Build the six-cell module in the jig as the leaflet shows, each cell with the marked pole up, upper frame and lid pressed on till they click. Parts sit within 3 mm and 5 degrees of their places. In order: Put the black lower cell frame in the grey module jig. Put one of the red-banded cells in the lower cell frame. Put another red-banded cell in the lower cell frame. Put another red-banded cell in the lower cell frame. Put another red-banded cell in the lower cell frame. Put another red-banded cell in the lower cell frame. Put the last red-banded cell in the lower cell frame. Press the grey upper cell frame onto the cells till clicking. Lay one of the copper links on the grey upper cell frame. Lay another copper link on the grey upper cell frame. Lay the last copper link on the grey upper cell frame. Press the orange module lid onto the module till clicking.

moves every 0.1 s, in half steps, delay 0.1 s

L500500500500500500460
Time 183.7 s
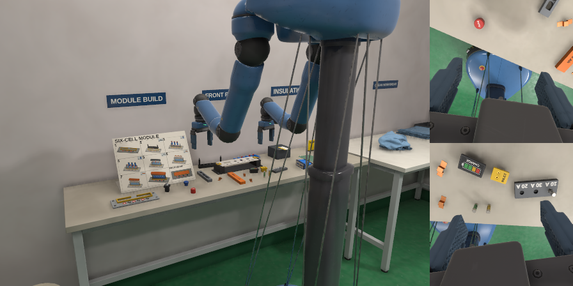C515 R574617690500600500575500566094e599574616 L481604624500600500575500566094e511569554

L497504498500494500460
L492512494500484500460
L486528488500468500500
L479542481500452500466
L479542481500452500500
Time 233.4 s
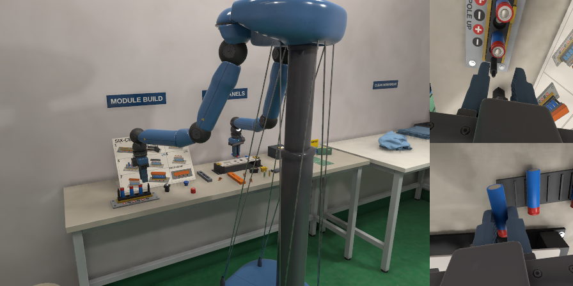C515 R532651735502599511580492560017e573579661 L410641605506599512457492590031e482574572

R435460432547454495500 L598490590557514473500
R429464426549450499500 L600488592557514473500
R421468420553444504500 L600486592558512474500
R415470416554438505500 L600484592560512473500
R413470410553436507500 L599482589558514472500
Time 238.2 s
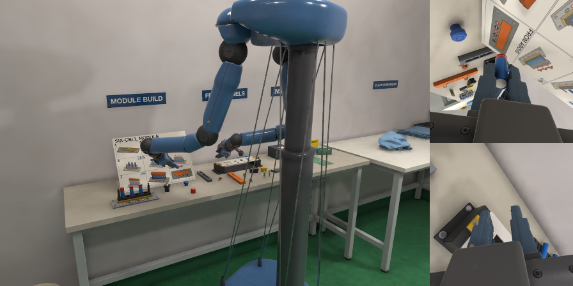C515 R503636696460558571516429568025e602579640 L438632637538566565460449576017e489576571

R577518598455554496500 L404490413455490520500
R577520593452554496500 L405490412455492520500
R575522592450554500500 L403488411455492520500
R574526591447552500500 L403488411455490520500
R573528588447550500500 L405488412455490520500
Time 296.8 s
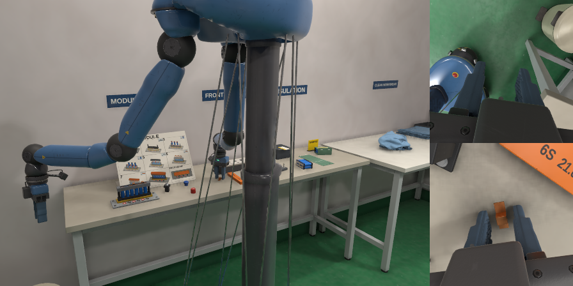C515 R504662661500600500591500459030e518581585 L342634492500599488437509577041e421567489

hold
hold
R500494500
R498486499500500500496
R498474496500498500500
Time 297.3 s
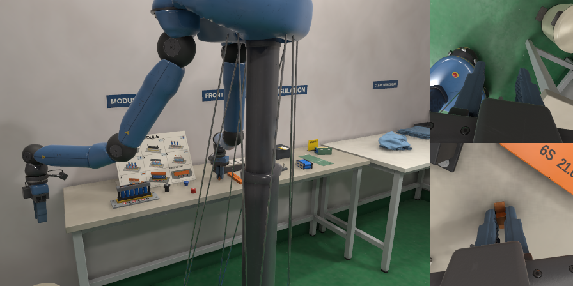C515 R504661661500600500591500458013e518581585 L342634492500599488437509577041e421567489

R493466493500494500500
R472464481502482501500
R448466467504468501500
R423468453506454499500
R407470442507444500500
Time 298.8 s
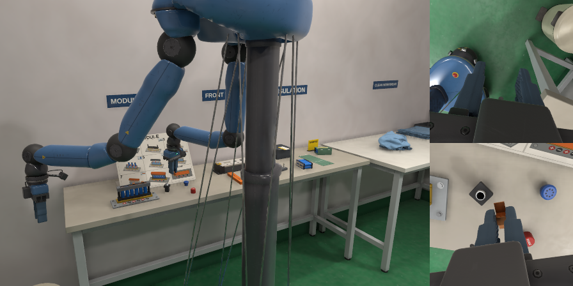C515 R442639623492599514564494576013e518581579 L342634492500599488437509577041e421567489

R391488436508434498500
R391488436508434498500
R389488435508436498500
R392488434508436498500
R397490435507438500500
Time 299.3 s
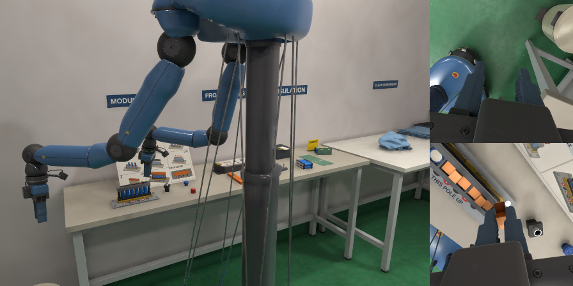C515 R412636606485598515509486599013e499579582 L342634492500599488437509577041e421567489

R403492439507442500500
R422500452507452500500
R445510467504466501500
R469520482502482501500
R487524494500492500500
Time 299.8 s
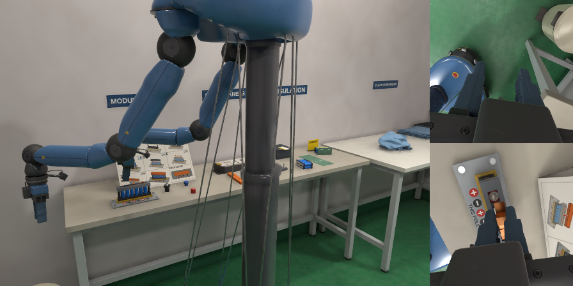C515 R389635591479597513462480590013e481573580 L342634492500599488437509577041e421567489

R498520499
R500512500
hold
hold
hold
R502500501
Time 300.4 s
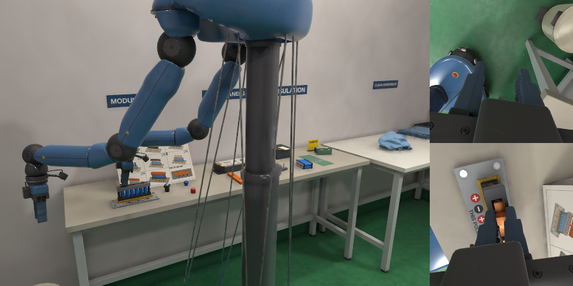C515 R387640590479597512458480589013e479572580 L342634492500599488437509577041e421567489

R502502501
R500506500
R498510499
R501508498
R506502499498500496500
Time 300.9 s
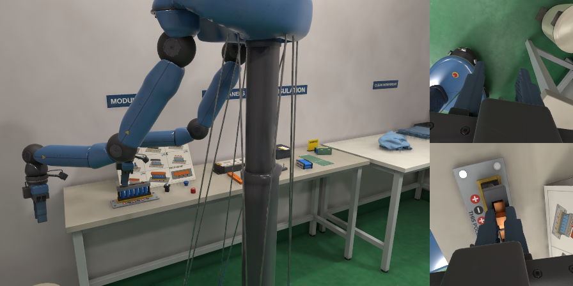C515 R387642590479597512459480589013e478571580 L342634492500599488437509577041e421567489

R506504499492498487500
R502506501488498478500
R499508502485498473500
R499508502485500473500
R499504502491500484500
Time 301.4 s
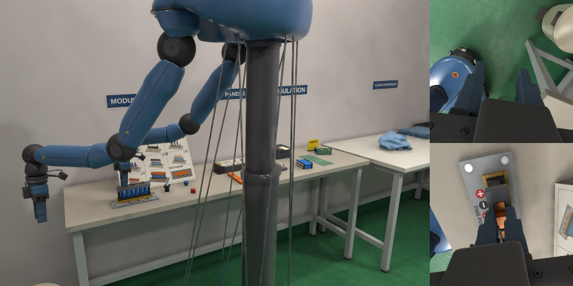C515 R387643590495600503455496589013e469566582 L342634492500599488437509577041e421567489

R500504500
R502504501500500500500
hold
hold
hold
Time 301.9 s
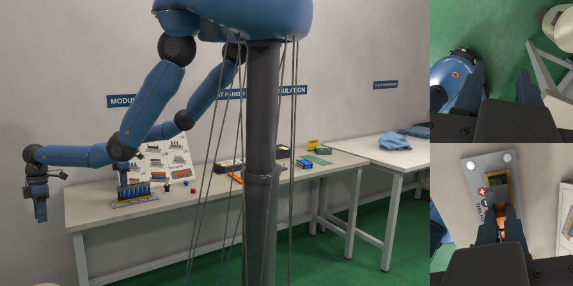C515 R387643590499600500455500589013e463562583 L342634492500599488437509577041e421567489

R500500500
hold
hold
hold
R500500500500500500513
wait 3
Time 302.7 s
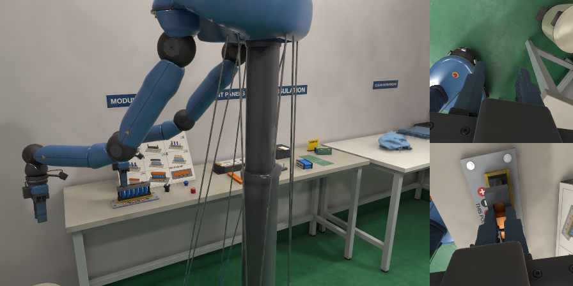C515 R387643590500600500455500589013e463562583 L342634492500599488437509577041e421567489

hold
hold
R500496500
R502490501
R508482503500502500527
R522474510500506500500
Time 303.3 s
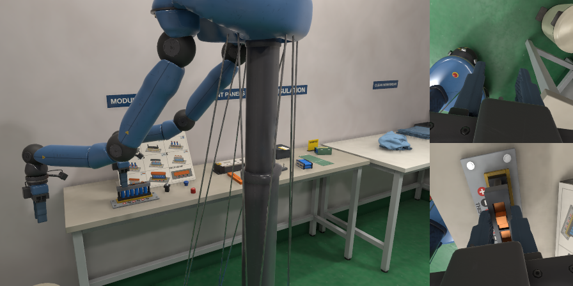C515 R387643590500600500455500589026e464562583 L342634492500599488437509577041e421567489

R546476524500514500500
R580488542500524500500
R604496553500530500500
R615500558500532500500
R617502560500534500500
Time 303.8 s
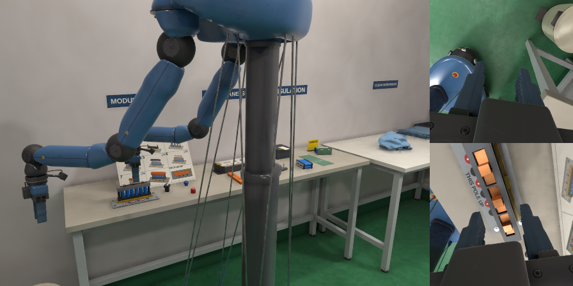C515 R403638599500600500470500595053e482573585 L342634492500599488437509577041e421567489

R613504557501534498500
R609506557501534498500
R604506553501534498500
R599506550501532498500
R595508549501530498500
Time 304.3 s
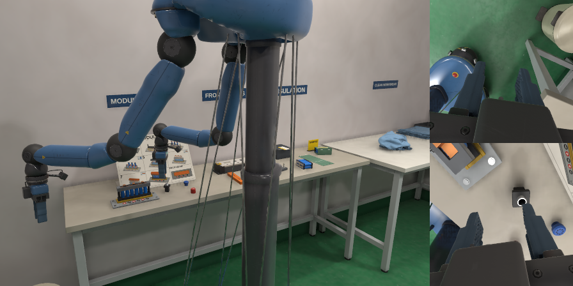C515 R430639613499600500498500600053e507580583 L342634492500599488437509577041e421567489

R591510547499528497500
R588512545501528496500
R586512544501530496500
R588512545499532497500
R594514547499532497500
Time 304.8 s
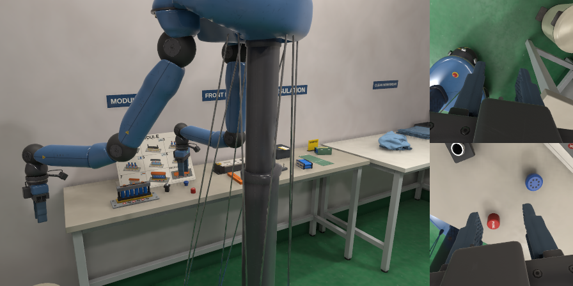C515 R458641627502600500529500596053e520581578 L342634492500599488437509577041e421567489

R599514550502534497500
R602516552502536497500
R608518554501538496500
R612518556501538496500
R613516557501540496500
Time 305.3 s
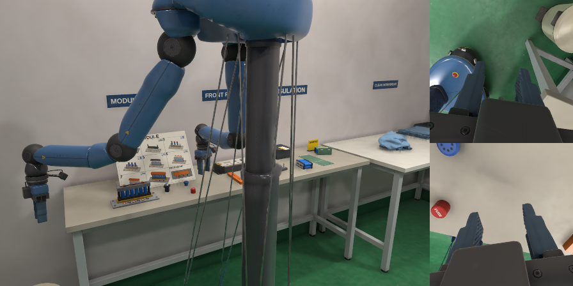C515 R485645640503600498559500581053e523581572 L342634492500599488437509577041e421567489

R611516558501540498500
R606516554503538499500
R599516550503536499500
R590514549503534502500
R577512540505528503500
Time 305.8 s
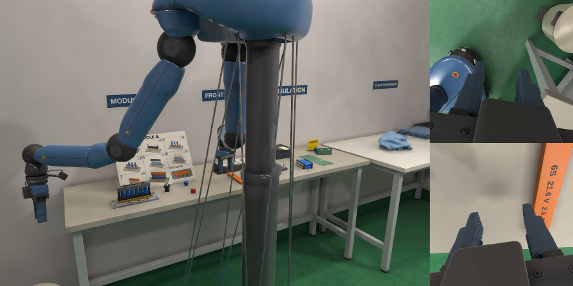C515 R514650654502600498584499554053e519581576 L342634492500599488437509577041e421567489

R553508529504520501500
R531504518503512499500
R513500509
hold
R500500500500500500500
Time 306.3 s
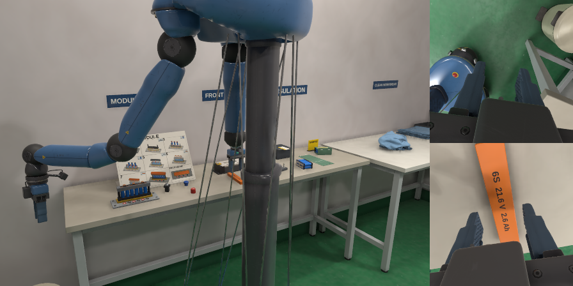C515 R527652661500600500592500540053e520581582 L342634492500599488437509577041e421567489

hold
R500502500
R500510500
R500522500
R502534501
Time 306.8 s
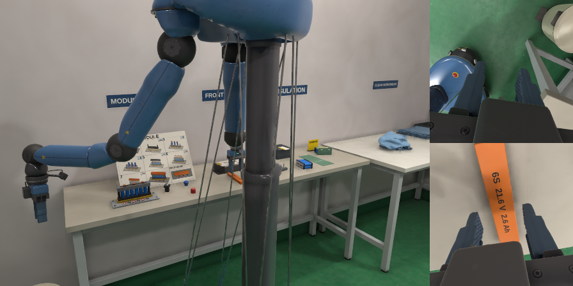C515 R527654661500600500592500540053e520581582 L342634492500599488437509577041e421567489

R501538503
R501534503
R502526501
R501518498
R500510500500500500474
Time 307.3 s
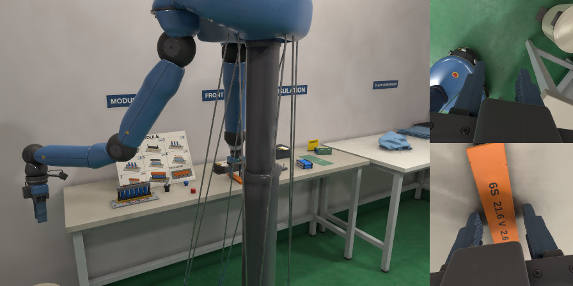C515 R527662661500600500592500540053e520581585 L342634492500599488437509577041e421567489

hold
hold
hold
hold
hold
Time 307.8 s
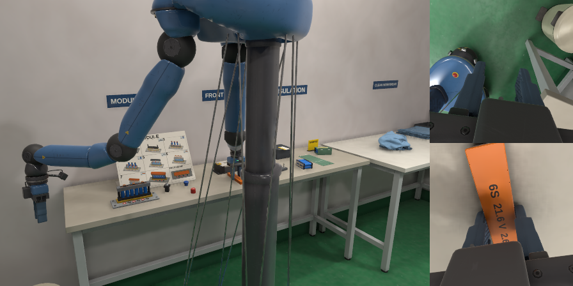C515 R527663661500600500592500540034e520581585 L342634492500599488437509577041e421567489

R500498500
R500492500
R498484499500500500490
R497472498500498500500
R487466494500494500500
R467466485500488500500
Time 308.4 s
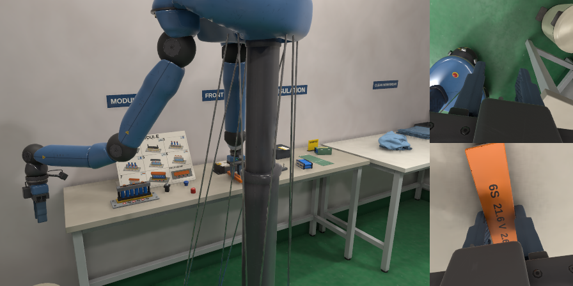C515 R527660661500600500592500540033e520581584 L342634492500599488437509577041e421567489

R445470475499480502500
R424474466499472502500
R410478461499468502500
R405480458499466502500
R405480458501466503500
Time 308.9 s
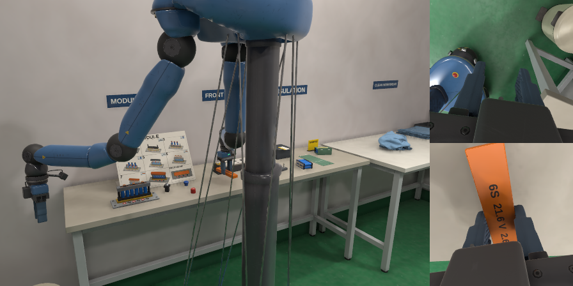C515 R510652654500600500581500558033e520581576 L342634492500599488437509577041e421567489

R405482458499466504500
R404484457498466503500
R404484457498466503500
R407484456498464503500
R408484457499466502500
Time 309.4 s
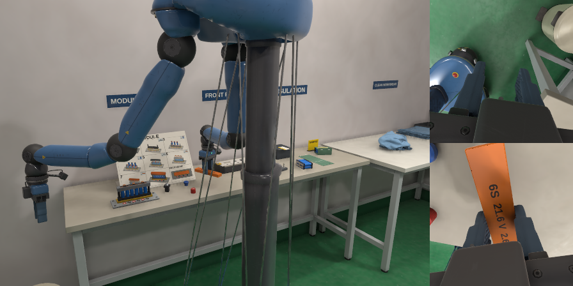C515 R484647642499600499558501581033e522581572 L342634492500599488437509577041e421567489

R410484458499468502500
R414486459499470502500
R419486460499470502500
R421486459499472502500
R424488458499474502500
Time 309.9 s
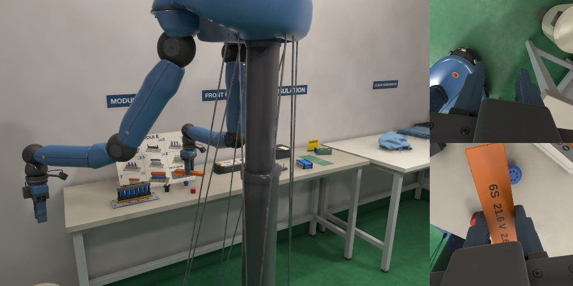C515 R460643631499600498531502595033e520581577 L342634492500599488437509577041e421567489

R426488460500474500500
R426488460500474500500
R423486457500472500500
R419486455500470500500
R414484452500470500500
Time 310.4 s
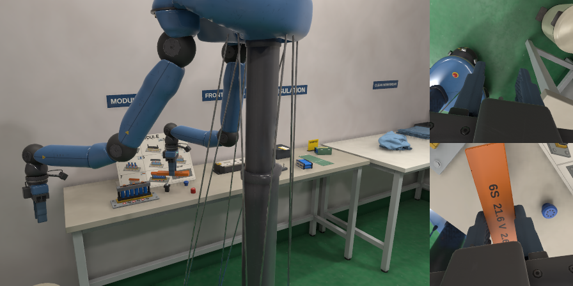C515 R440640619500600499506501600033e511581583 L342634492500599488437509577041e421567489

R408484447502468501500
R402482446502466501500
R400482444500464500500
R401484443500464500500
R412490448499468502500
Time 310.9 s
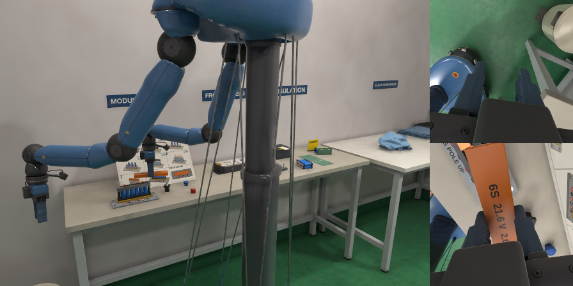C515 R414635605500600500474500597033e491576585 L342634492500599488437509577041e421567489

R430498460499476502500
R452508475502484501500
R477520487502492501500
R493524496499496502500
R500518500
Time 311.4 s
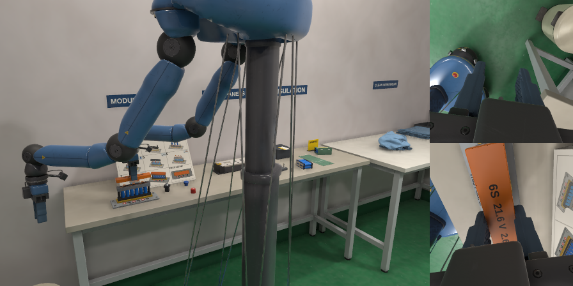C515 R397637596500600501455500590033e476570584 L342634492500599488437509577041e421567489

R500510500
hold
hold
hold
hold
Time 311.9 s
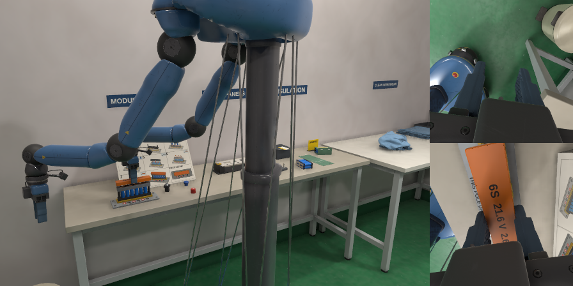C515 R397639595500600500455500589033e475570584 L342634492500599488437509577041e421567489

R502504501501500498500
R500508500
R498510499
R500510500
R500510500
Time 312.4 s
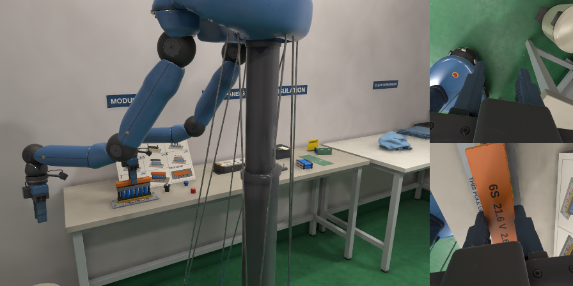C515 R397641595501600500455500589033e475569584 L342634492500599488437509577041e421567489

R500512500
R500514500
R502516501
R502520501
R502528501
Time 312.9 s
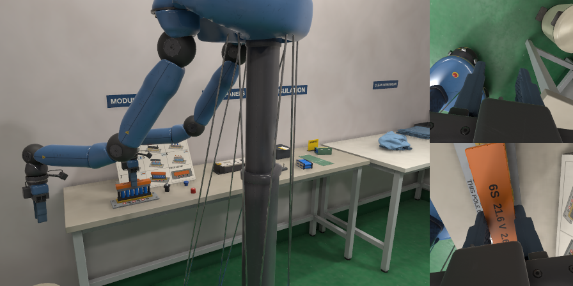C515 R397644595500600500455500589033e474569584 L342634492500599488437509577041e421567489

R502532501
R502536501
hold
hold
R503528502
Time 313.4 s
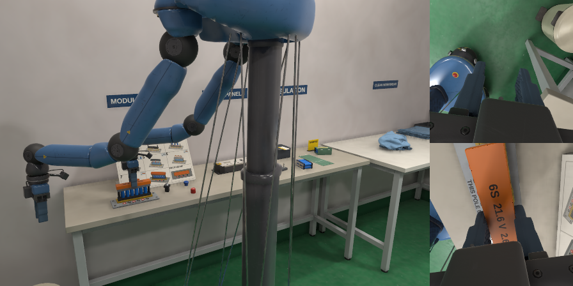C515 R397644595500600501455499589033e473568585 L343633492500599488437509577041e421567489

R503520502
R502512501
R502504501500500500513
R502504501500500500500
hold
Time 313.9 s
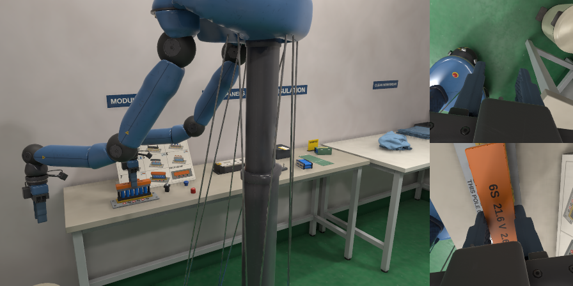C515 R397644595500600500455500589033e474569584 L342634492500599488437509577041e421567489

hold
R500500500
hold
hold
R500494500
R500486500
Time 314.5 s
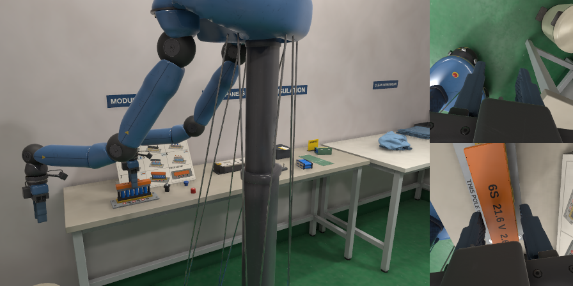C515 R397644595500600500455500589046e474569584 L342634492500599488437509577041e421567489

R503474499
R504460498500500500514
R512444493
R522430486
R531418480
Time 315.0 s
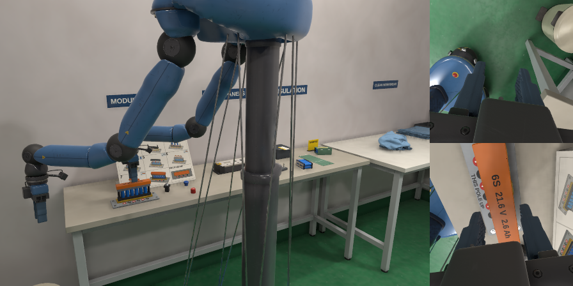C515 R398635595500600500455500589046e477571584 L342634492500599488437509577041e421567489

R535416477
R528434483
R518458491
R508482496
hold
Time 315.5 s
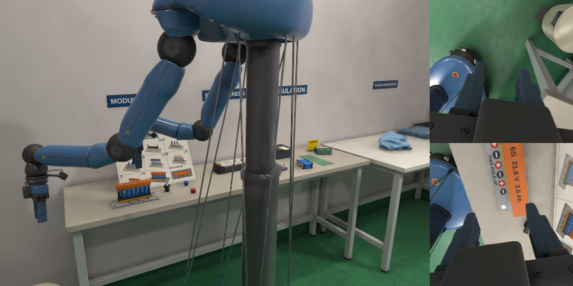C515 R405617590500600501455499589060e483574582 L342634492500599488437509577041e421567489

R500500500
hold
hold
hold
hold
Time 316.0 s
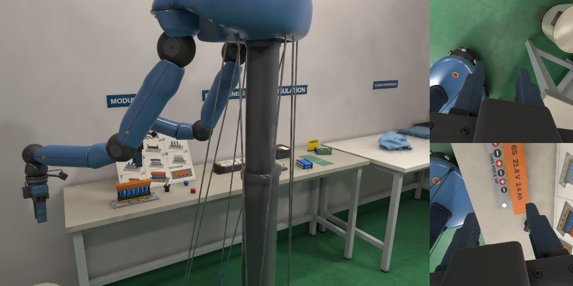C515 R405616590500600500455500589060e483574582 L342634492500599488437509577041e421567489

hold
hold
hold
hold
hold
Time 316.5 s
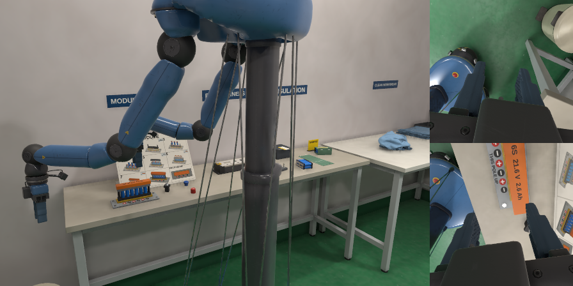C515 R405616590500600500455500589060e483574582 L342634492500599488437509577041e421567489

hold
hold
hold
hold
hold
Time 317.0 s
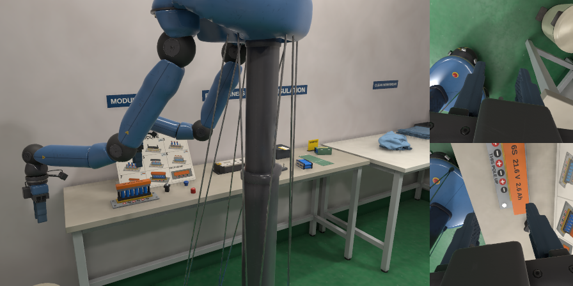C515 R405616590500600500455500589060e483574582 L342634492500599488437509577041e421567489

done
